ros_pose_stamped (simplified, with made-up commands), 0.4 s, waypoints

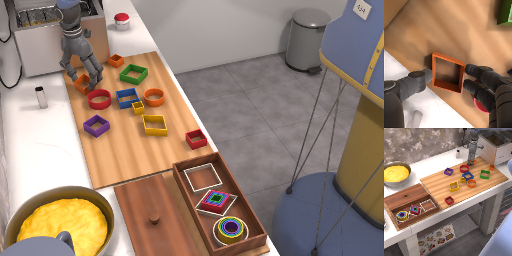R 873 -544 49, -2 1 -100, -59 81 2, 54, tips 0 -38 176, 15 38 178, -15 38 178. Base. Camera 1139 753 958, -35 -66 -67, -88 47 0
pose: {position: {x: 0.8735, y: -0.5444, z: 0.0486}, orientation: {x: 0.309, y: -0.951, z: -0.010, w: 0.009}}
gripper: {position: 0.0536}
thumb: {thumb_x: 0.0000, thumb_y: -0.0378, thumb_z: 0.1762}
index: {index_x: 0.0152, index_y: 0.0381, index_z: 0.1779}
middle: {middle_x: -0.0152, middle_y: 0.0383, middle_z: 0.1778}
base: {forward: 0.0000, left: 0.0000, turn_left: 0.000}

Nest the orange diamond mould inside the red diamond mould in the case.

pose: {position: {x: 0.8680, y: -0.5161, z: 0.0967}, orientation: {x: 0.360, y: -0.933, z: -0.011, w: 0.015}}
gripper: {position: 0.0385}
thumb: {thumb_x: 0.0000, thumb_y: -0.0339, thumb_z: 0.1753}
index: {index_x: 0.0152, index_y: 0.0354, index_z: 0.1775}
middle: {middle_x: -0.0152, middle_y: 0.0355, middle_z: 0.1774}
